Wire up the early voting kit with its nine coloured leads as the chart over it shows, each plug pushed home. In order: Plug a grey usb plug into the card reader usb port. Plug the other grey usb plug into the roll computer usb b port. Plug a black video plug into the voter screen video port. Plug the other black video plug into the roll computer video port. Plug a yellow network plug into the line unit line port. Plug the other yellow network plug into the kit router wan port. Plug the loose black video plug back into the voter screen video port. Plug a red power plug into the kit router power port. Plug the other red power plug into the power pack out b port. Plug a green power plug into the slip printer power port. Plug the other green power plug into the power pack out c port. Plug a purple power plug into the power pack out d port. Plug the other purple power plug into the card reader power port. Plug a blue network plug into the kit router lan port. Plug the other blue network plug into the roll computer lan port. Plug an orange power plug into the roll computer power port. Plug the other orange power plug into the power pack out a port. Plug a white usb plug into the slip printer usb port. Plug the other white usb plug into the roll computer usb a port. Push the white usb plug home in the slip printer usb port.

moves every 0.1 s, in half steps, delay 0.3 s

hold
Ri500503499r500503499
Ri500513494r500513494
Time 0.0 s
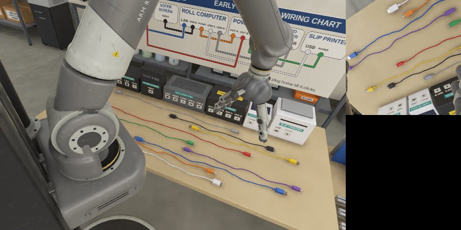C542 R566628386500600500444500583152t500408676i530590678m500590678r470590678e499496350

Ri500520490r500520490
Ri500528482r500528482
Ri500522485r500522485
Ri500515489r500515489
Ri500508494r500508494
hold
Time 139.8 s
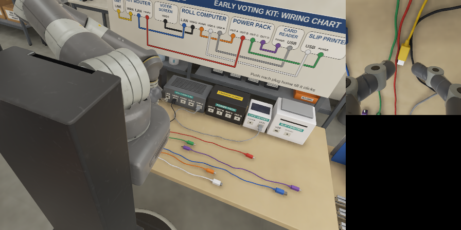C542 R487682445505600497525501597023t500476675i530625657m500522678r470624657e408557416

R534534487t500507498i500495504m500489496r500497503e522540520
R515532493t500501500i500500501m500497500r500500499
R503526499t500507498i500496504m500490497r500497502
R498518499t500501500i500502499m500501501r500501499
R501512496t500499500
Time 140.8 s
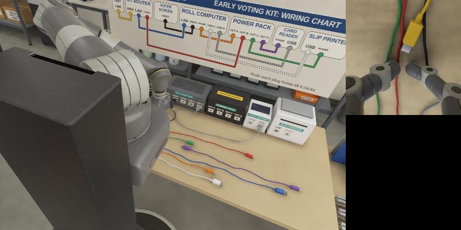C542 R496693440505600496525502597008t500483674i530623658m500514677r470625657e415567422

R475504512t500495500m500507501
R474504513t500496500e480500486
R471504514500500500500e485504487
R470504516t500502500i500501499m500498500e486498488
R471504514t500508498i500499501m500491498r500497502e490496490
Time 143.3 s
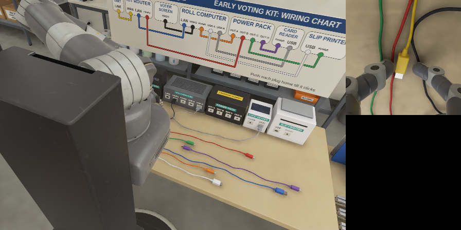C542 R480692448505600497528501596025t500475676i530625657m500523677r470624657e407562416

Rt500505500m500501501
Rt500505500m500502501
R499508497t500506500
Rt500505500
Rt500505500m500502501
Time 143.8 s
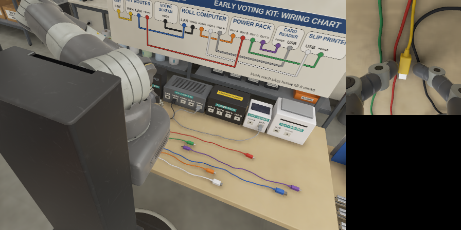C542 R480692448505600497529501596019t500481676i530625657m500524677r470624657e407563416

Rt500505500m500502501
Rt500506500m500502501
Rt500503498m500498500r500500501
Rt500507497i500497503m500491498r500497503
Rt500510495i500493506m500484496r500493506
Rt500511495i500492507m500483495r500493506
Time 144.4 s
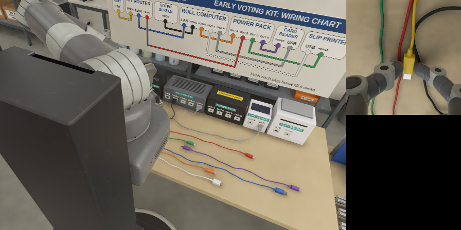C542 R480692448505600497528502596014t500488676i530625657m500525677r470624657e407562416

Ri500492506r500492506
Ri500492506m500484496r500492506
Ri500492506r500492506
Ri500492505r500492505
Ri500492505r500492505
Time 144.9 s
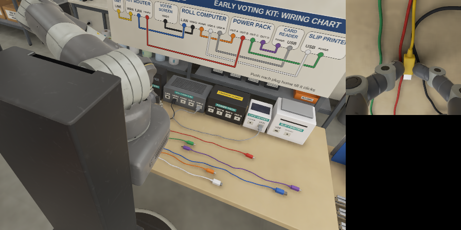C542 R480692448505600497528502596011t500490675i530616665m500524676r470616664e407563416

Ri500496503r500492505
R498502496i500495503r500492505
R499498497r500492505
R502492501i500499500r500494503e498500499
R503486507i500499500
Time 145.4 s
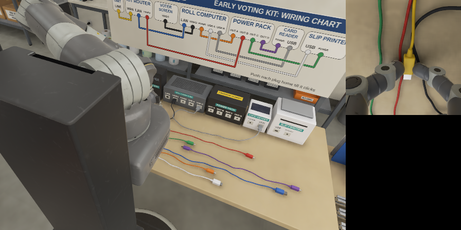C542 R480692448505600497528502596011t500490675i530607671m500524676r470605672e407563416

R506490516i500498501
R511498527i500496502r500498500
R510506524
R505512513i500497501r500498501
R501512506
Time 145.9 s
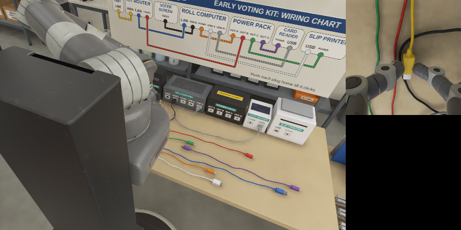C542 R481690452505600496528502596011t500490675i530601674m500523677r470597676e408562417

R502510501t500508497m500488496
R500506500t500503499i500501500m500496499
Rt500499500m500501500r500500499
Rt500498500m500502500
Rt500497500m500503500
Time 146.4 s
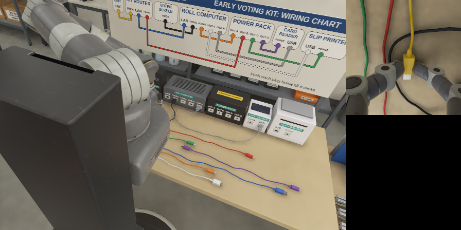C542 R482692454505600496528503596011t500489675i530598675m500523677r470595676e410564418

Rt500496500m500503500
Rm500503500
Rm500504501
Rt500497500
Rm500504501
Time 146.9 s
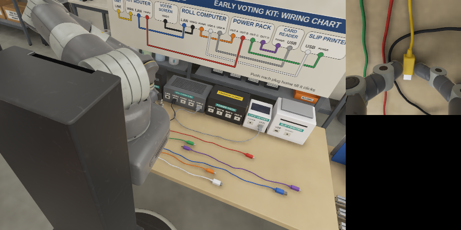C542 R482692454505600496528502596016t500487675i530599675m500526677r470595675e410564418

Rt500497501
Rm500505502
hold
R500502500500498500500
R499502502500492500500e493510495
R495502504500484500500m500505501
R491502506500476500500t500501500
R492502509499472502500m500504501
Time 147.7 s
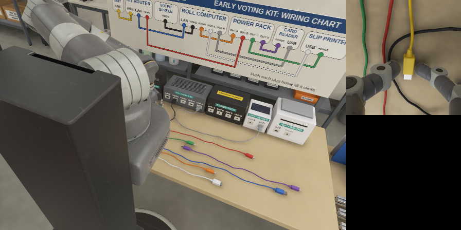C542 R482692454505600496528502596020t500484675i530599675m500527677r470595675e410564418

R492504509499478502500
R492504509500488500500
R490506508
R491506506
Rt500503500i500526482m500499501r500530481
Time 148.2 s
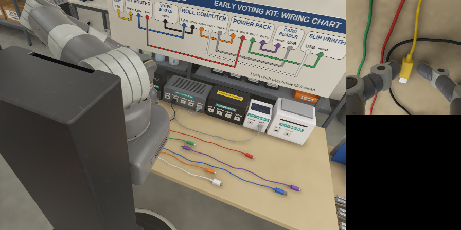C542 R481692455505600497509502600022t500484676i530599675m500529677r470595675e408565417

Rt500504500m500497501
hold
Rt500504501m500496501
Rt500504500r500502498
Rt500504500m500496500
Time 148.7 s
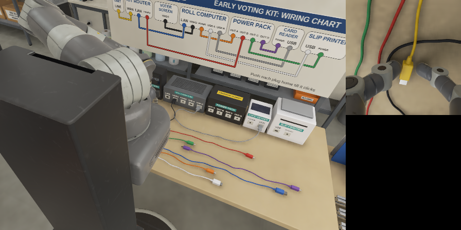C542 R479692457505600498507502600019t500486676i530617664m500528677r470616664e407565416

Rt500501500m500498500
Rt500505498i500500499m500492498r500498502
Rt500509496i500496503m500485496r500494505
Rt500512495i500492506m500481494r500493506
Rt500511495i500492506r500492506
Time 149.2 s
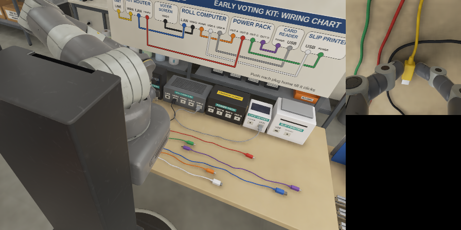C542 R479692457505600498507502600014t500489676i530623659m500526678r470624657e407565416

Ri500495504r500492506
R498506499i500498501r500492506
Rr500492505
Ri500499500r500492505
R500500500500500500500i500502499r500492505
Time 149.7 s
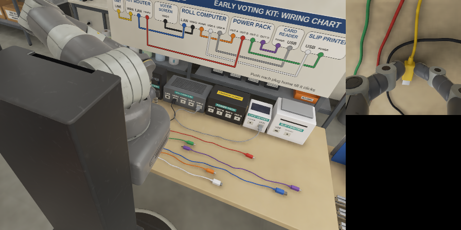C542 R479692457505600498507502600011t500491675i530609670m500525677r470616664e407565416

Rr500492505
Rr500492505
Rr500492504
hold
Rt500506497i500504497m500485496r500502499
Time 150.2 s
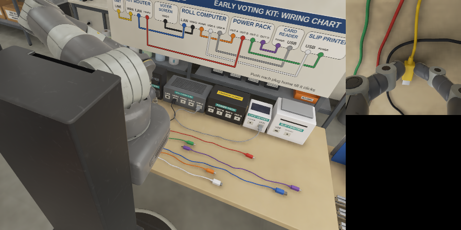C542 R479692457505600498507502600011t500491675i530605672m500525678r470604672e407565416

Rt500495499i500505496m500491498r500516491
Rt500487500i500514489m500496500r500522486
Rt500486500m500498500r500521486
Rt500488501i500513490m500500501r500515488
Rt500493501
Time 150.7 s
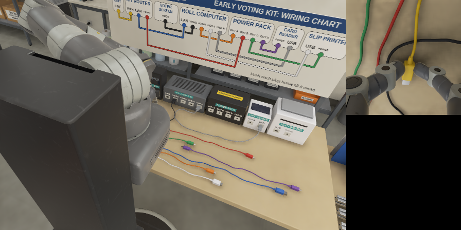C542 R479692457505600498507502600012t500489675i530607671m500524678r470602673e407565416

Rt500497500i500507494
Rt500499500i500508493r500505496
Ri500509491r500505496
Ri500510490
Ri500511489
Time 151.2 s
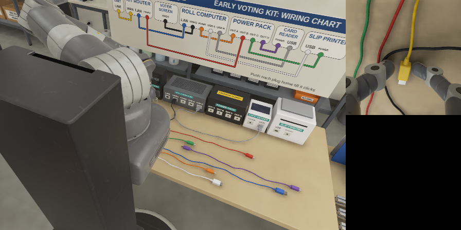C542 R479692457505600498507502600023t500475676i530617663m500521678r470620661e407565416

Ri500512488m500502500
Ri500512487m500502501
Ri500510488
Ri500508490
Ri500507491
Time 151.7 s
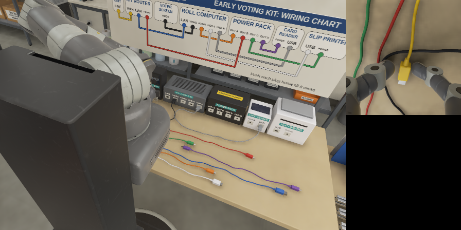C542 R479692457505600498507502600023t500476676i530624658m500521678r470625657e407565416

R500498500i500507491
R500492500i500507490
R503478499498500499500t500500501i500508489m500501500
R508460498i500509488m500500499
R514454497500502500500i500509488m500499499
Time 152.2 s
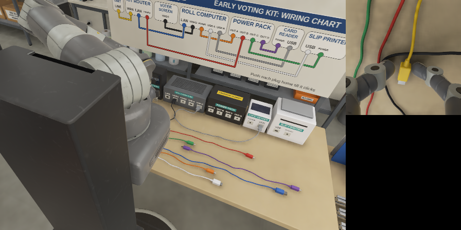C542 R479692457505600498507502600023t500476676i530627655m500522678r470625657e407565416

R517462497502504501500i500509487e506478502
R517476497502504501500t500499500i500510487e505488503
R509488497i500504494e503494502
Ri500497503
Ri500495506
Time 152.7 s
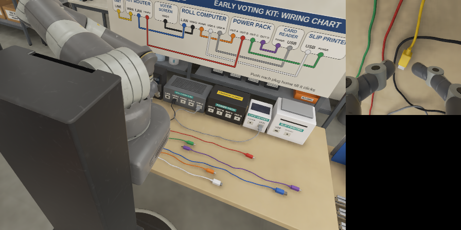C542 R482683456506600496509504600023t500476676i530630652m500522678r470625657e408559416

hold
R509504501500496500500i500498502
R525508505502490501500i500498502
R540518508502484501500
R545530509502480501500
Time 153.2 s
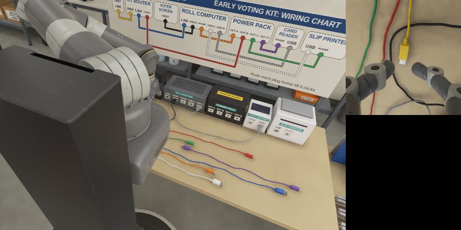C542 R483682456505600497509503600024t500475676i530627655m500522678r470625657e409559417

R537536506500484500500
R519532504501492498500e510532510
R504526498e499528502
R497518493
R498514489
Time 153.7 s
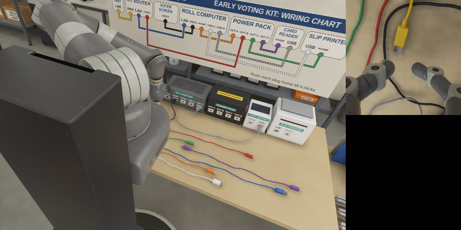C542 R492688458505600498495503600024t500475676i530625657m500522678r470625657e415565423

R497508483
R490504483
R480504491t500499500
R472504498m500500501
R469504503
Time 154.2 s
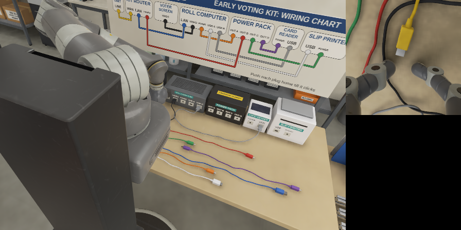C542 R493692456506600499494502600022t500476676i530625657m500522678r470625657e414568422

R468504504
R468504504m500502501e481498485
R468504504m500503501e484502484
R469504506t500499501m500504502e485500487
R472504505e488502489
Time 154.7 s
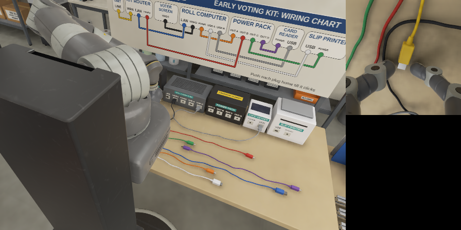C542 R486692456506600499494502600021t500476675i530625657m500520677r470625657e411566419

R482506502m500504502
R488506499m500504501
Ri500499500m500504501
Rm500505501
hold
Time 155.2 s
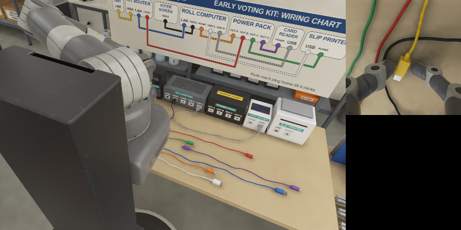C542 R480692457506600499495502600022t500476676i530625657m500521678r470625657e407566416

hold
Rm500505502
R494506501500504500500
R494506501500512500500
R493504503502514501500
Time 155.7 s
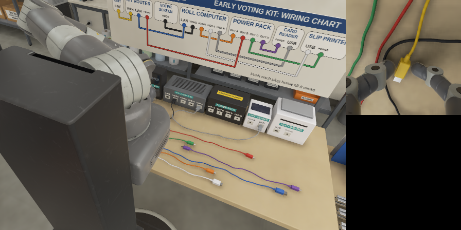C542 R479692457506600498495502600022t500476676i530624657m500522678r470625657e407566416

R492506504502512501500t500499500i500501500
R494506505500508500500t500505500m500497501
Rm500496501
Rm500496500
Rt500505500m500495500
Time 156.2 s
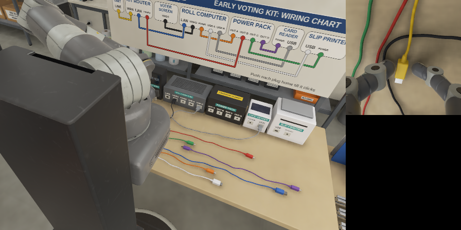C542 R478692457506600498504501600023t500476676i530624657m500522678r470625657e407565416

Rt500505500m500495500
Rt500502500m500499500
Rt500505498i500499500m500493498r500499501
Rt500510496i500496504m500486495r500495504
Rt500513495i500493506m500481492r500492506
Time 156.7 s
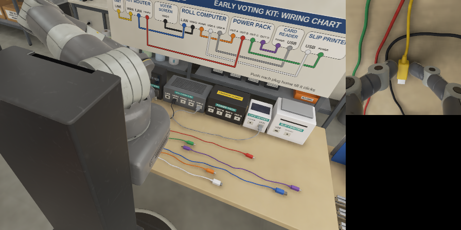C542 R478692458505600498505502600014t500480676i530624657m500517678r470625657e407565416

Ri500492506r500493506
Ri500492506r500492506
Ri500492506r500492506
Ri500492505r500492506
Ri500492505r500492505
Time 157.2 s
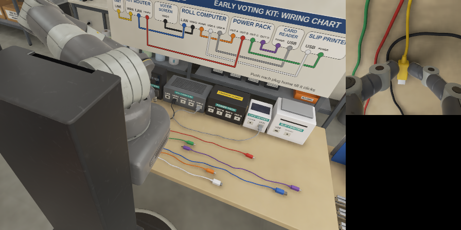C542 R478692458505600498505502600011t500482675i530618662m500516678r470618662e407565416

Ri500492505r500492505
Ri500492505r500493504
Ri500492505r500493504
R498500499i500493504r500494503
R498492499
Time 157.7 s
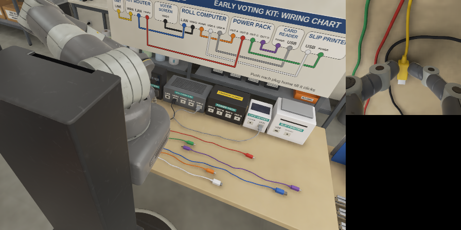C542 R478692458505600498505502600011t500482675i530607670m500516678r470607671e407565416

R499480502i500497501r500496502
R494464505
R481450514i500498501r500496501e489468485
R468444522500498500500i500498501e483466479
R457446531500492500500e479466474
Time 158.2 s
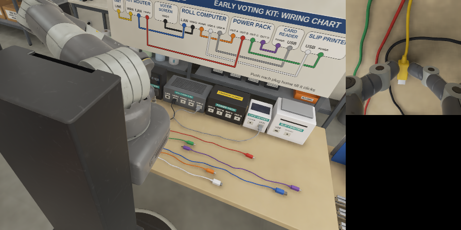C542 R478690458505600498505502600011t500482675i530598675m500516678r470599675e407563416

R447458538498480499500e478476472
R437476546498464499500e477494474
R427490549500450500500e477508477
R426496551501444498500e477514477
R428498552501442498500e480514479
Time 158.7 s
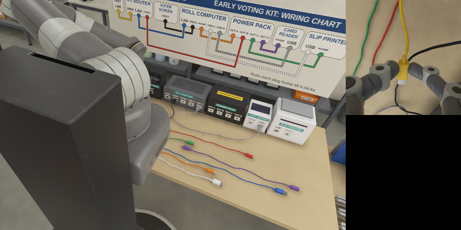C542 R468677465506600498498502600010t500482675i530594677m500516678r470595676e402554410

R429500550501444498500e484518484
R429500550503444499500
R428500552503444499500
R428498552503444499500
R429498550503444499500
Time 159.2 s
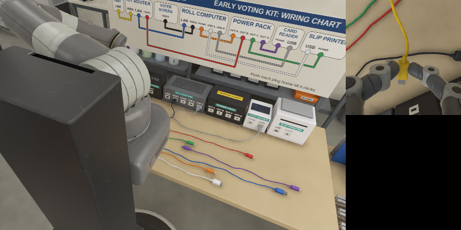C542 R448675479508600502449503586010t500482675i530595677m500516678r470595676e397558404

R436502551503448499500e499526502
R449510552503456499500
R471520553502468501500
R498532552502484501500
R516538550
